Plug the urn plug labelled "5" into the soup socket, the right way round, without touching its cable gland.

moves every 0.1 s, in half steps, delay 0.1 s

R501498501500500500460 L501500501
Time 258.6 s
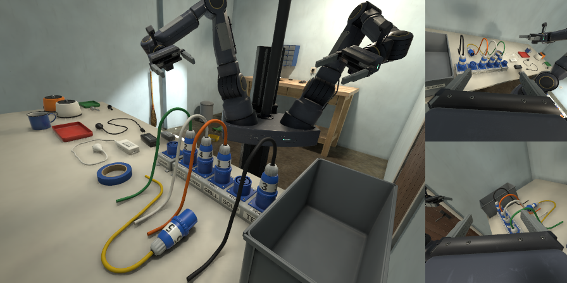C524 R475516431559526423421538452110e502457497 L595511415409538482469469590110e661459498

R499500496499502501460
R493502484499504504460
R484506467500508508500
R474508449500512514466
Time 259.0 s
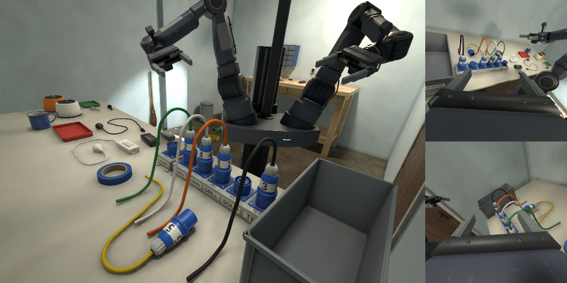C524 R474516429557526422419536454088e502457497 L595511415409538482469469590110e661459498

R465510431497516520500
R457512415496520524500
R452514407496524527500
R452512404496526527500
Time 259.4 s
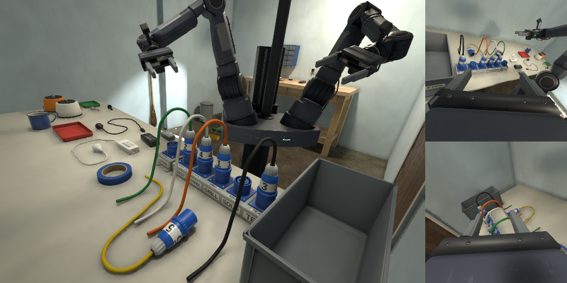C524 R466519413542533415410522464061e500457493 L595511415409538482469469590110e661459498

R453512402496526524500
R455512401496528521500
R457512398497530520500
R462512400497532517500
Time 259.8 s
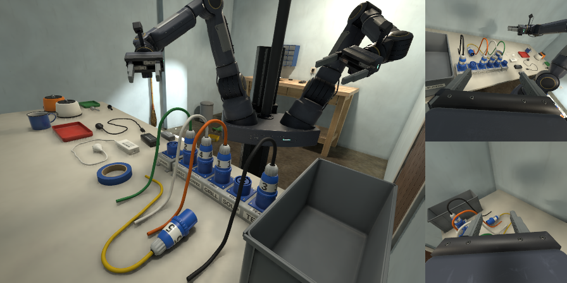C524 R456522392520536409402506481061e497458486 L595511415409538482469469590110e661459498

R466514398499532516500
R470518402500532514500
R474524404501534510500
R482530411503534506500
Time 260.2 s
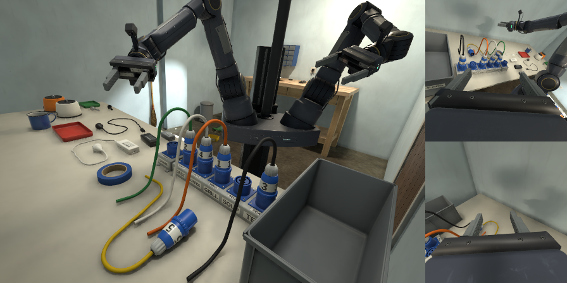C524 R448526370495537407400495503061e495460475 L595511415409538482469469590110e661459498

R489538415507534501500
R494546421510534499500
R503552429513534496500
R511558438516532493500
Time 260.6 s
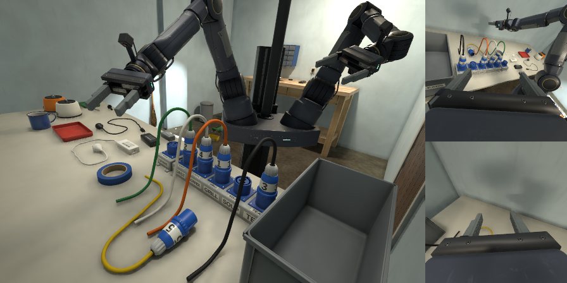C524 R446537350471544415405495530061e498466455 L595511415409538482469469590110e661459498

R520562452518528490500
R528568460520524486500
R534570469523522483500 L500498503
R535572473524522484500
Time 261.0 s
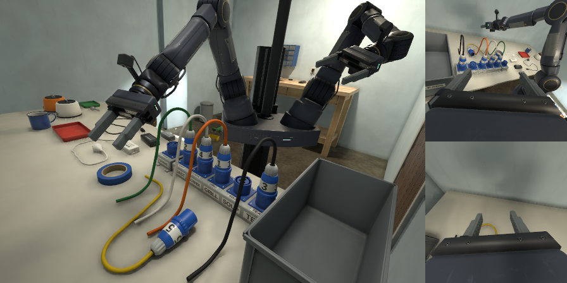C524 R451549341462557427410498544061e502471444 L595511415409538482469469590110e661459498

R540570480524518484500
R547568484524516482500
R549562493525512480500
R559560500528510480500
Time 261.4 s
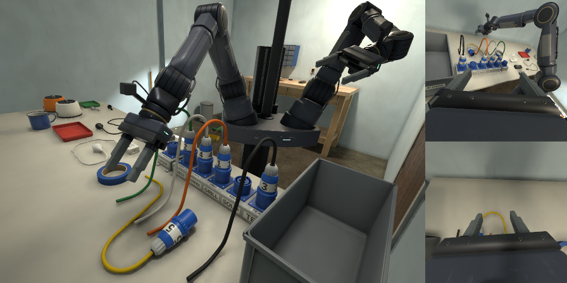C524 R459564337462573444417500556061e501479435 L595511415409538482469469590110e661459498

R562558506528508480500
R565556508527506479500e484540473
R565556511528504477500e480546475
R564554513530504479500e483550472
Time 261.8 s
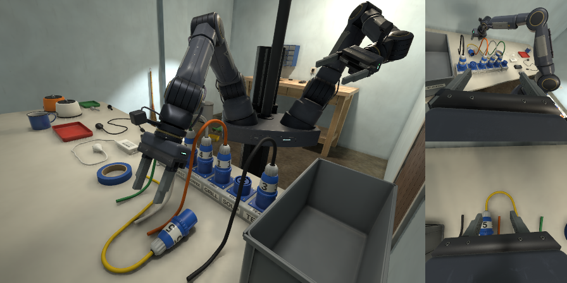C524 R473577338472588462420500560061e498487429 L595511415409538482469469590110e661459498

R559548511525504480500e490550470
R551540508523504483500e493548473
R541530507516504487500e494542477
R525520506510502493500e494530486
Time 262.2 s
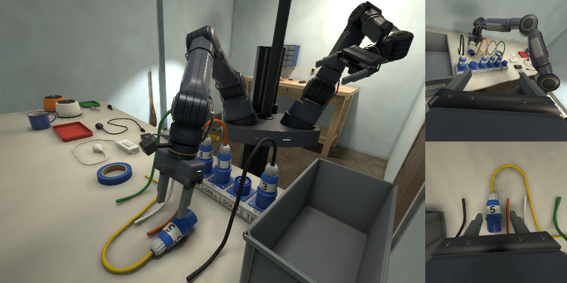C524 R485587339484597481422500563061e496499423 L595511415409538482469469590110e661459498

R513510504507500496500
hold
hold
hold
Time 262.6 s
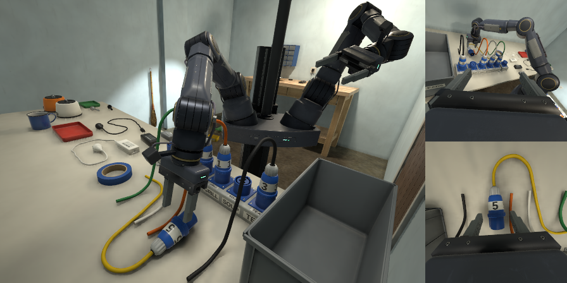C524 R487589340486598484422499563061e495501422 L595511415409538482469469590110e661459498

hold
hold
R501498504
R501496504
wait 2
R500500500
R500504500
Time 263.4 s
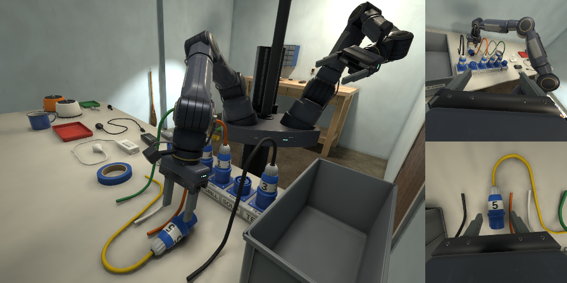C524 R487589340486598484422499563061e495501422 L595511415409538482469469590110e661459498

R499510501
R496522499
R496532496
R494540494499502499500
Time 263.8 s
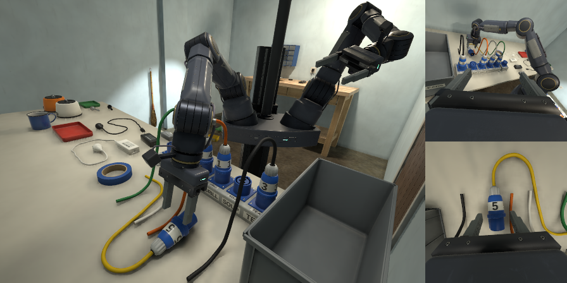C524 R487591339486598484422500563061e495502421 L595511415409538482469469590110e661459498

R493544493
R493540493
R496536496
R497524497
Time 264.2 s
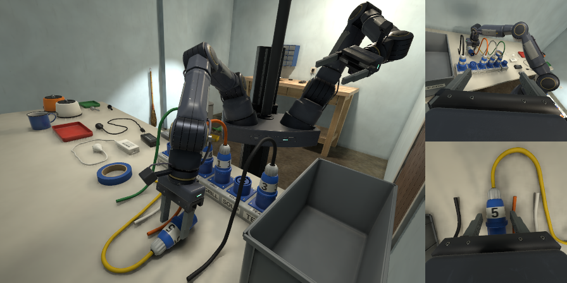C524 R485602337487598484423500564061e494511418 L595511415409538482469469590110e661459498

R497514497
R500506500
hold
hold
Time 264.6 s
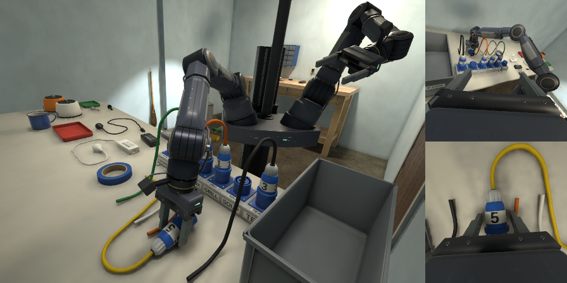C524 R485605337487598484423500564061e494513417 L595511415409538482469469590110e661459498

hold
hold
R501498501499500501460 L500498503500500500460
R500498503499500501460 L500498503500500500460
R500498503500500500460 L500498503500500500460
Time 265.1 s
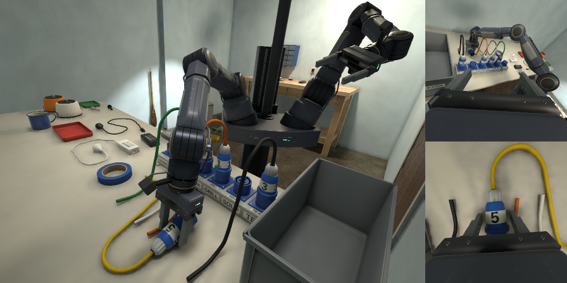C524 R485605337486598483423500564061e494512417 L595511415409538482469469590110e661459498

hold
R501500501500500500460 L501500501500500500470
R501500501500498500490
R501500501500498500490
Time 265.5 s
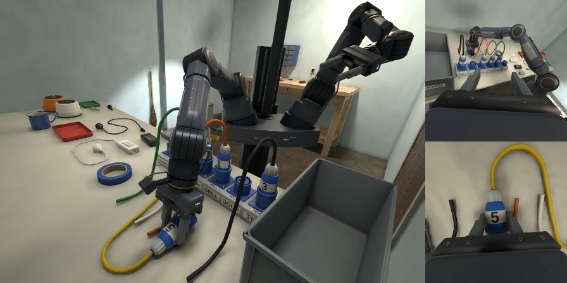C524 R485605337486598483423500564045e494512417 L595511415409538482469469590070e661459498

R500500503500500500490
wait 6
R500494500
R500486500
R500468500
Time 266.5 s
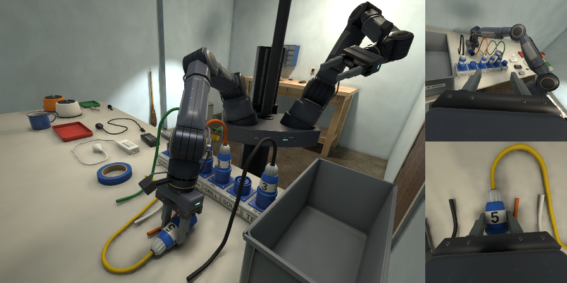C524 R485604337486598483423500563045e494512417 L595511415409538482469469590066e661459498

R501446501
R503428503
R503418503497498500500
R506412503494496500500
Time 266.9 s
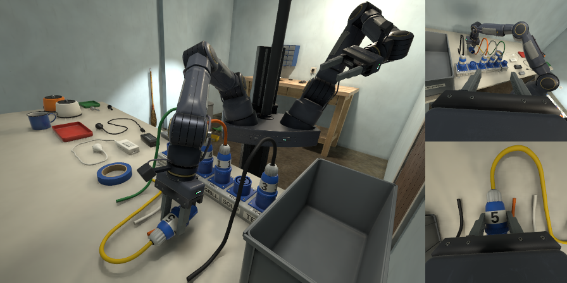C524 R485595337486598483423500563045e494507419 L595511415409538482469469590066e661459498

R510412501489492500500
R516418504482486501500e497434540
R523418506475482503500
R528420506472480503500 L499498499
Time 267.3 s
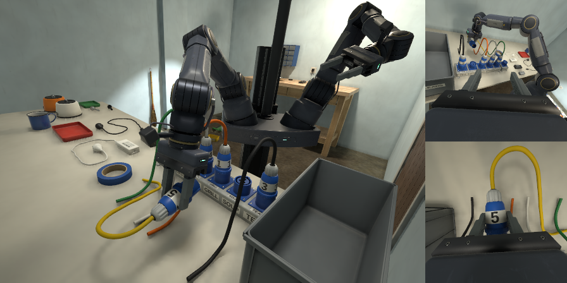C524 R487577337487596474419505558045e493495426 L595511415409538482469469590066e661459498

R528424506470478501500 L494498489500500497500
R527422504470478501500 L487496473501500496500
R527422504470478501500 L479492456501500493500
R530422504470478501500 L472490438503500492500
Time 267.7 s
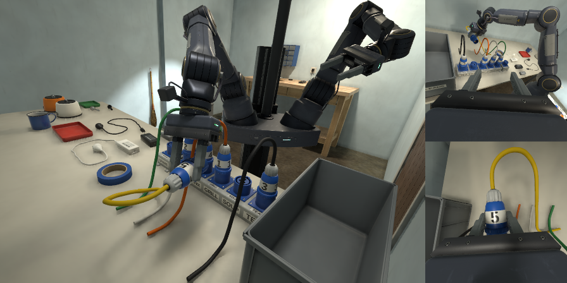C524 R493561338491588453411514543045e492481439 L594510412410539482469469590066e660459495

R530422507469478503500 L463490424504500487500
R530428507467478501500 L456492417504500487500
R530438507470478501500 L452492418504500490500
R530448507470476501500 L446492421504500493500
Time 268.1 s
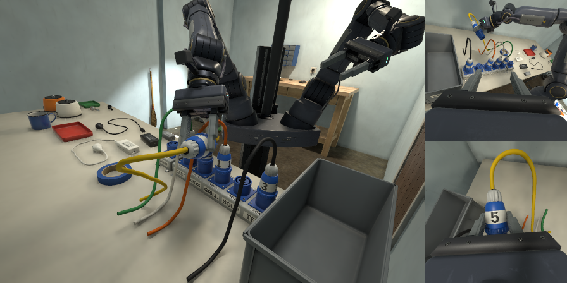C524 R499545338500574433405521524045e490473450 L586509397413547484467469589066e654457479

R531458508470476501500 L441494424503498494500
R531466511467478501500 L436496425504498496500
R533470510469478503500 L432498429503498497500
R533472510470478501500 L431500434503498500500
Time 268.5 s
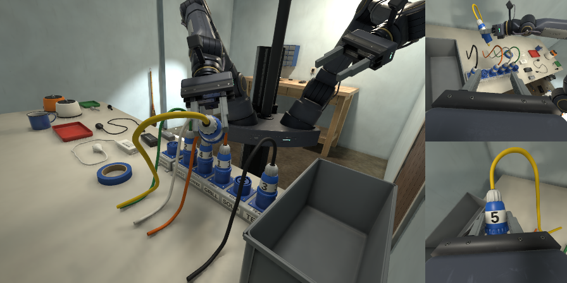C524 R505536340511558419403522502045e486471458 L573508380416552486465468588066e644458461

R530474510470478501500 L428502436504496501500
R531474511469478503500 L426504438504496501500
R533472513470478501500 L425506439506496503500
R534472511470478501500 L422510442506494506500
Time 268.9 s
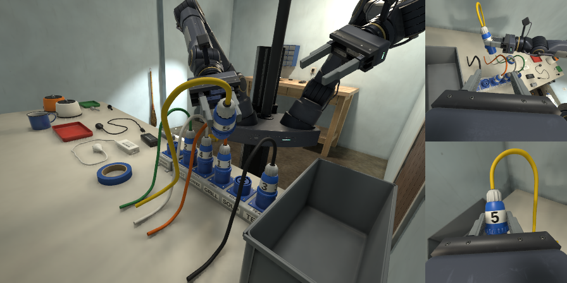C524 R512531341524539411403519482045e480473462 L557508365416553486464465586066e632463446

R531472511467478501500 L421512444507494507500
R533474513470480501500e456540499 L426512449507494507500
R527474513475482500500e462540499 L436512456506494508500
R523480511480486500500e472532497 L452508469504494507500
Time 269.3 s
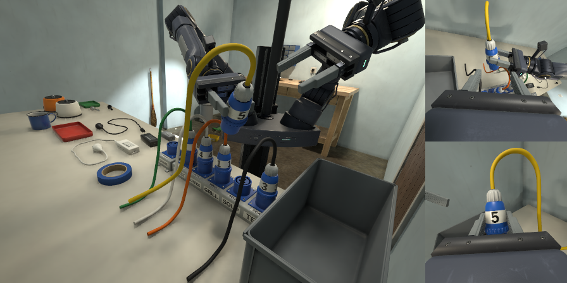C524 R519525343538520410407511464045e472480463 L540511353415551487462458583066e620473433

R517486508487490501500e482522496 L472504480503496506500
R511492506493494501500 L484500490
R506494503 L496500496501498501500
hold
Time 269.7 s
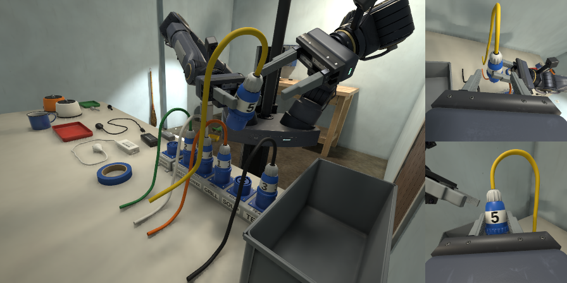C524 R522522345545511411411507456045e467484463 L532513348414548486462455580066e614479428

R501498501499500501500
hold
hold
hold
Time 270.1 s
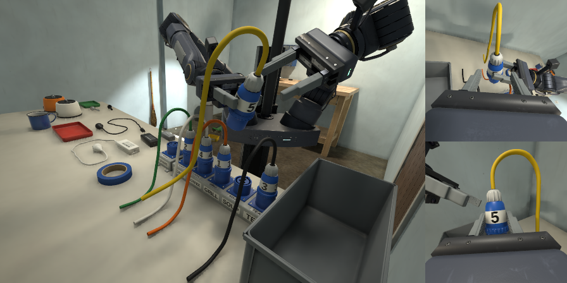C524 R522522345545510411411506455045e467485463 L532513347414548486461454580066e614479428

hold
R504498504 L506496506
hold
hold
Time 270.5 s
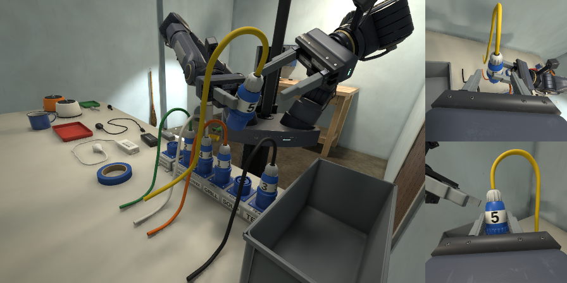C524 R522523345545511411411506455045e467485463 L532513348414548486461454580066e614479428

hold
hold
L503498503
hold
L500500503499500501500
